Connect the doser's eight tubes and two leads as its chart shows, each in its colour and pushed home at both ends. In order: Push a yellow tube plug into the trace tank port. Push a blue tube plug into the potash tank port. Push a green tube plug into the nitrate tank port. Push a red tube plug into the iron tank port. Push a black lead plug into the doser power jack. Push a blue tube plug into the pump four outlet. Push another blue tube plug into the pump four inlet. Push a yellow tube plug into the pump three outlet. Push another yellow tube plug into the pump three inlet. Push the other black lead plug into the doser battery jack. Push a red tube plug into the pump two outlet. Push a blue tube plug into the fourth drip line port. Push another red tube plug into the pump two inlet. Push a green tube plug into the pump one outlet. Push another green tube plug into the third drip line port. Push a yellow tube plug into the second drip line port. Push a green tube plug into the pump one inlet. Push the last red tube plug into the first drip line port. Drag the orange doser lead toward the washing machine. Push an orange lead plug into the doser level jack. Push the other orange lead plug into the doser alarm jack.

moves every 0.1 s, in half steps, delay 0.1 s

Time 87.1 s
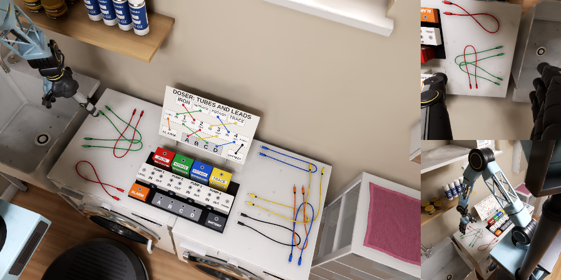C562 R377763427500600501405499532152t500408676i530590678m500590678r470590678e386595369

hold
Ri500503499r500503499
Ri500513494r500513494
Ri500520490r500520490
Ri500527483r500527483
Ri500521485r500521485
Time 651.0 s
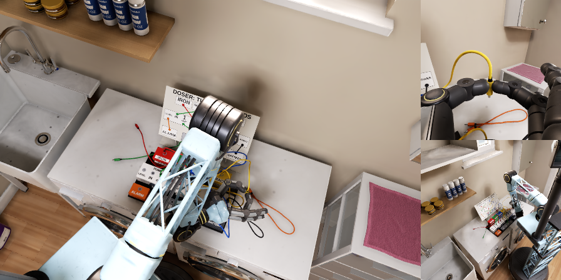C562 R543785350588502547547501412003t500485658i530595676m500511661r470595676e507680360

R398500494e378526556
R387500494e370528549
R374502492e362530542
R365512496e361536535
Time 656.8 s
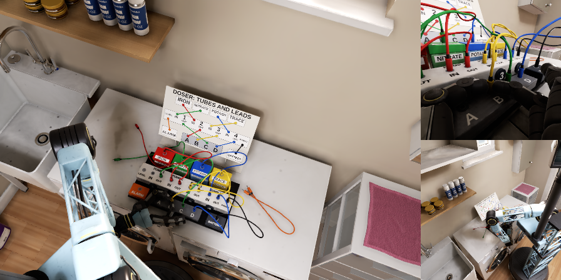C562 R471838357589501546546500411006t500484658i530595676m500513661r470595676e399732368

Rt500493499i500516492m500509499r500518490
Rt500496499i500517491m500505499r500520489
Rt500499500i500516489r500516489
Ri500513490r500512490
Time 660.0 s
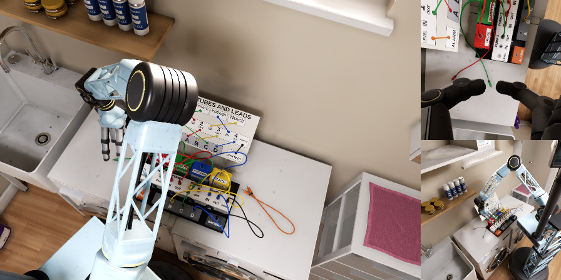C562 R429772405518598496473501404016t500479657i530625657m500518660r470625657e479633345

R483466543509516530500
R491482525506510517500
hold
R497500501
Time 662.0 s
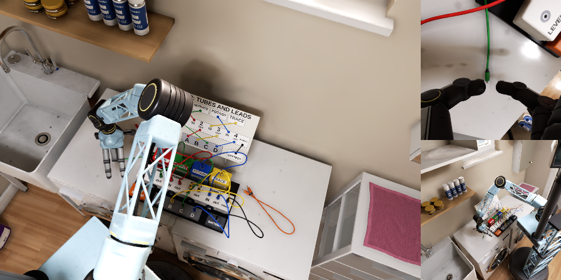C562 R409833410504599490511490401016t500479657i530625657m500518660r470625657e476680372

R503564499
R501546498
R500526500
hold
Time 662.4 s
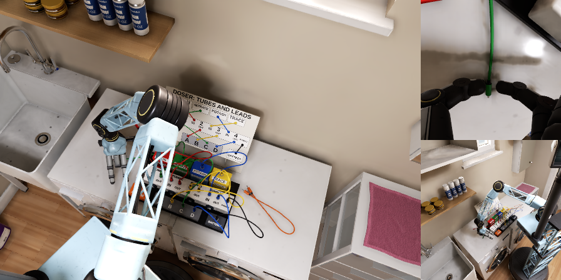C562 R409846410503600491512490401016t500479657i530625657m500518660r470625657e473692376

hold
R501498498
hold
R497502498
R492504498500498500500
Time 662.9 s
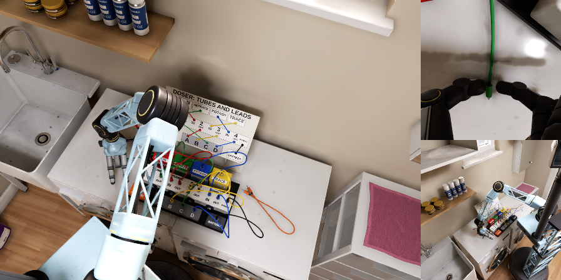C562 R409847410503600491512491401016t500479657i530625657m500518660r470625657e473693376

R490506497
R490506497
R492506498499500497500
R495506497
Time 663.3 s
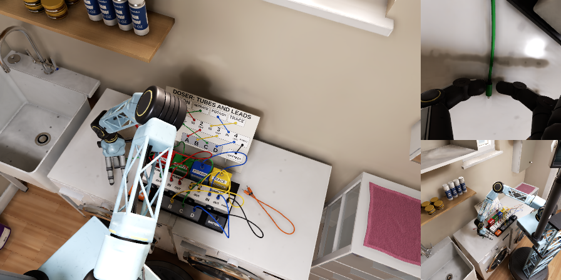C562 R407848410503600491513491401016t500479657i530625657m500518660r470625657e471693376

R495506497500500500500
R497508498
R497508498
R494508499
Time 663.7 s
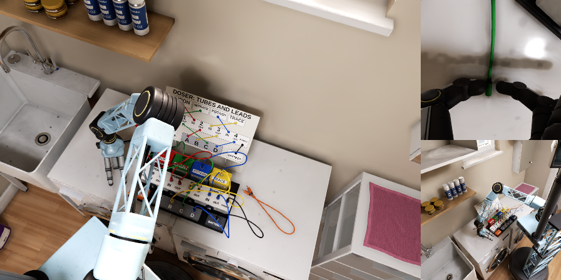C562 R406849410504600491512490401016t500479657i530625657m500518660r470625657e470695377

R494506499
R501500498t500500501
R503498499t500500502
hold
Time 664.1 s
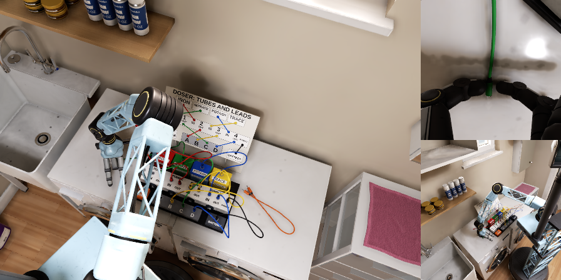C562 R406850409504600491512491401015t500480657i530625657m500518660r470625657e469695377

hold
Rt500499501
Rt500499501
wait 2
R500498500t500501501m500499501
Rt500504500m500495500
Rt500505500m500495500
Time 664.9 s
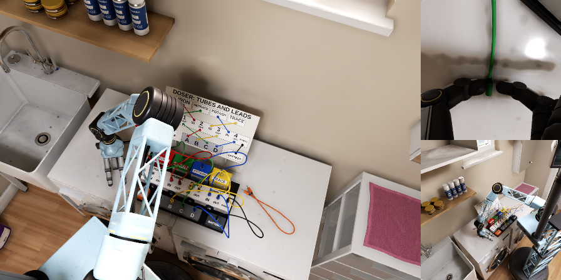C562 R406850409504600491512491401015t500480658i530625657m500518660r470625657e469695377

Rt500505500m500495500
Rt500504500m500495500
Rt500501499m500497498
Rt500501498i500496503m500495497r500497503
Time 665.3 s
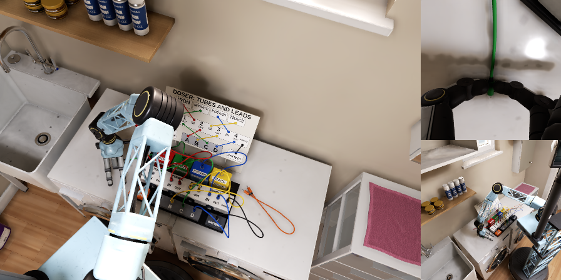C562 R406850409504600491512491401005t500485659i530625657m500514661r470625657e469695377

Rt500503498i500495505m500494497r500495505
Ri500495504
R501496498i500495504r500498502
R501492498t500503498i500497502
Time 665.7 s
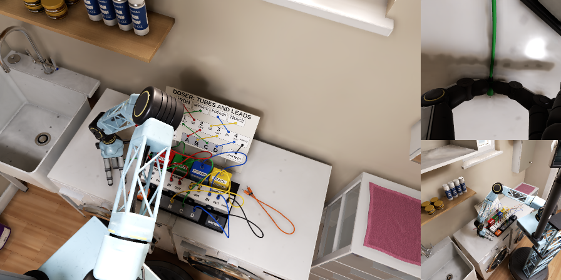C562 R406850409504600491512491401004t500485658i530621660m500512660r470621661e469695377

R500486500i500498501
R500482500i500499501
R500478500
R501478498t500504498i500499501m500494497r500499501
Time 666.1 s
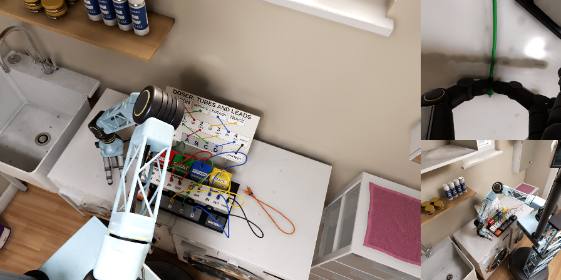C562 R406847409504600491512491401004t500485658i530617663m500512660r470621661e470693376

R500486500
R500494500i500497502m500493496r500498501
Rt500505498i500497502m500492496r500498501
hold
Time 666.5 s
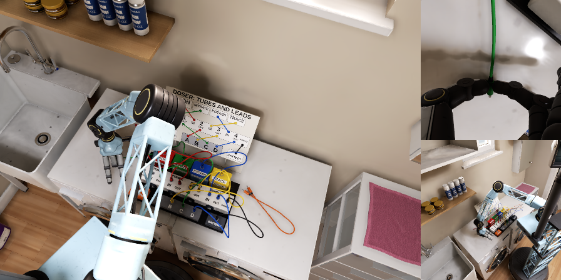C562 R406844409504600491512491401004t500485658i530616664m500512660r470619662e471691376

R500496500t500506497i500497502m500490495r500494504
R500474500i500497502m500489494r500493505
R500448500501500498500t500507496i500497502m500488494
R498426499502496488500i500497502m500487493r500496503
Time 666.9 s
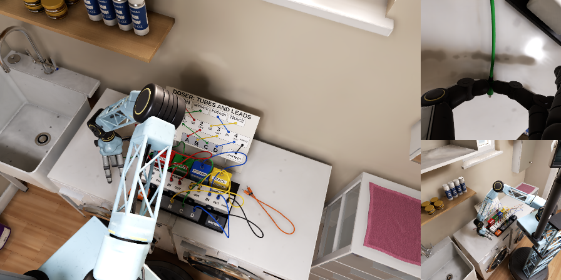C562 R406842409504600491512491401004t500485658i530612666m500512660r470614666e471689375

R501416494504490472500
R516422479504486459500t500509495i500497502m500486492r500497502
R538436460506484448500
R556448449511484444500i500497502m500485491r500497502
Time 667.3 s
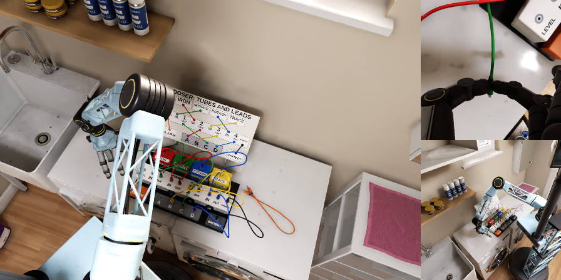C562 R407826408521598495517491402003t500485658i530609668m500512660r470610668e462674373

R561454447514484442500t500510494i500497502m500484490r500497502
R564458446514484442500
R566460447516484443500t500511494i500497502m500482489r500497502
R571462450519482442500
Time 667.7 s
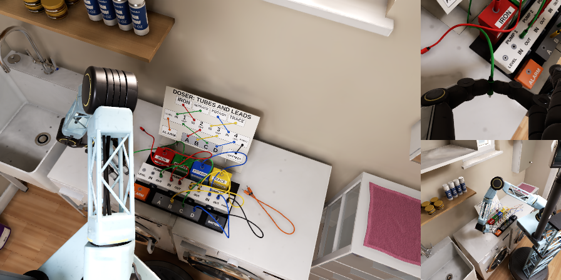C562 R420816397556583508525492404003t500485658i530606670m500512660r470606671e441663369

R574462457520482443500t500511493i500497502m500481488r500497501
R579466464522484444500
R581476474524484445500t500512492i500497501m500480486r500497501
R562508484523486451500
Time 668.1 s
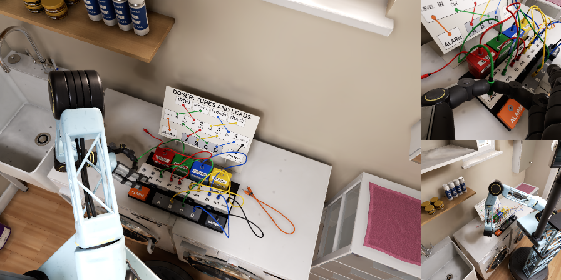C562 R436808389580554527535495406003t500486658i530603672m500512661r470603672e422663366

R536542493520486456500t500513492i500497501m500478486r500497502e389624507
R520564497521488459500e374642496
R512568500520488463500t500514491i500497502m500477484r500497502e379646483
R510568499518488471500e394636473
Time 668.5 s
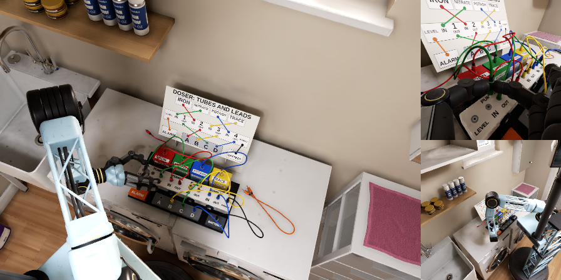C562 R446814387589522540542497409003t500486658i530600673m500512661r470600674e401685367

R511558501511492483500i500497502m500476483r500497501e432600478
R508544502
R505526503i500497501r500497501
hold
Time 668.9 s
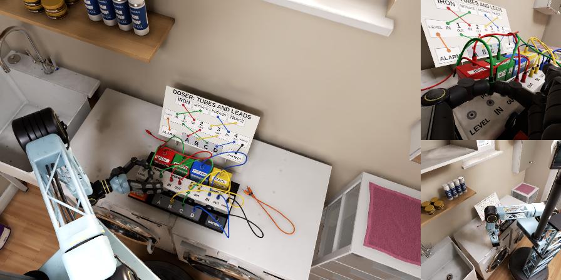C562 R447825388588506546546498411003t500486658i530597676m500512661r470596675e387706363

hold
hold
hold
R501504498497500498500
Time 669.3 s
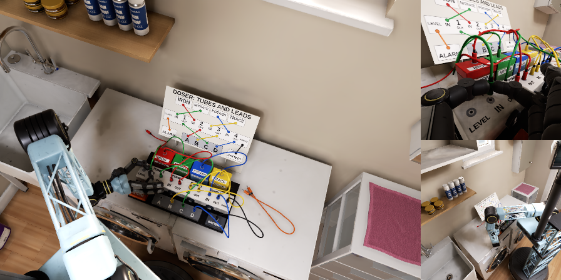C562 R448827388588507546547498411003t500486658i530595676m500512661r470595676e387707363

R502508497
R504510497
R504510500
R504510500
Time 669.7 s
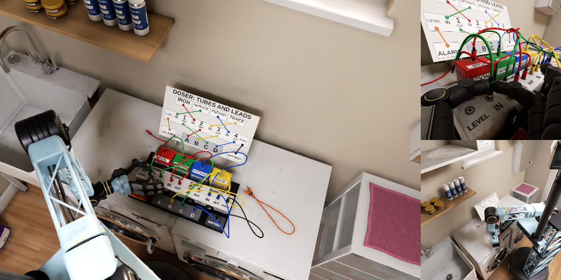C562 R448828388588507546546497412003t500486658i530595676m500512661r470595676e387709363

R504510500
R502510501
R498508499
R497510496
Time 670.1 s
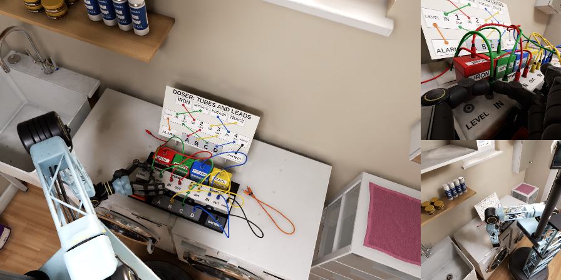C562 R449830388588506546546497411003t500486658i530595676m500512661r470595676e388711363

R497510496
R497512496
R497512496
R497514496
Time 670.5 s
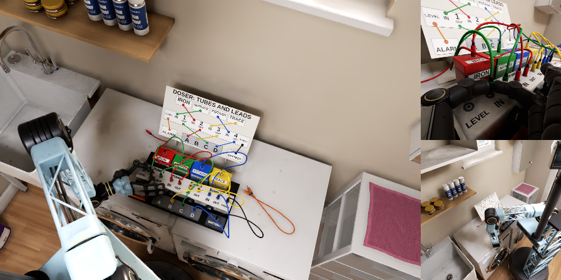C562 R449831388589506546546497411003t500486658i530595676m500512661r470595676e388712364

R497516496497500501500
hold
hold
R500500500500500500500
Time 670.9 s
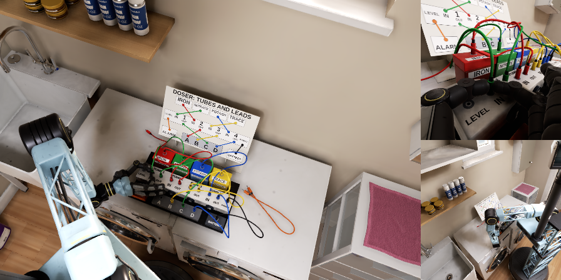C562 R449832388589506546546496411003t500486658i530595676m500512661r470595676e388713364

hold
hold
hold
hold
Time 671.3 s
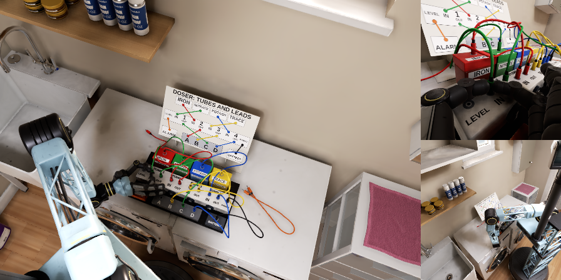C562 R449832388589506546546496411003t500486658i530595676m500512661r470595676e388713364

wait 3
Rt500511493m500481487
Rt500504498m500493496
Rt500499500m500500501
Rm500501500
Rt500499500m500501500
Rt500498500m500501500
Rt500496500m500503500
Rt500493500i500510495m500507499r500510495
Ri500519489m500508499r500519489
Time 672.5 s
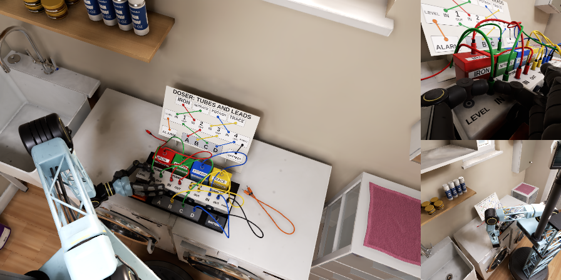C562 R449832388589506546546496411008t500483658i530595676m500514661r470595676e387713364

Ri500520488m500505500r500520488
Ri500518488m500501500r500518488
Ri500511492
Ri500508494r500507494
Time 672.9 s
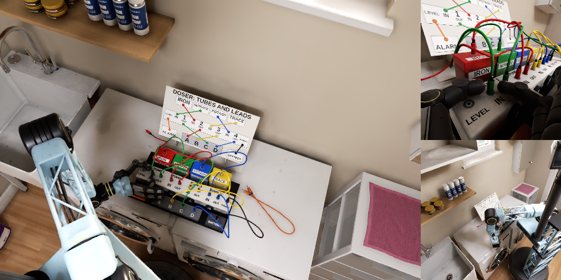C562 R449832388589506546546496411019t500478658i530619662m500521660r470619662e388713364

Rr500504497
R499500497
R484500491i500501499
R469496483
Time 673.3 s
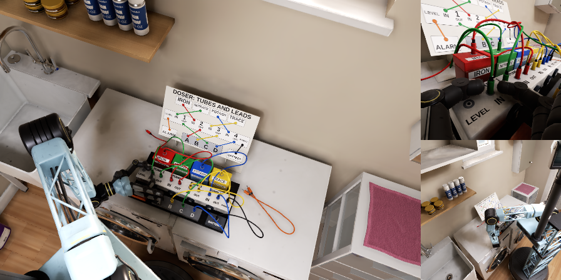C562 R449832388589506546546496411020t500477658i530624658m500520660r470624657e387713364

R455476475
R450452475499500502500
R455426477496502507500
R463410484495504513500
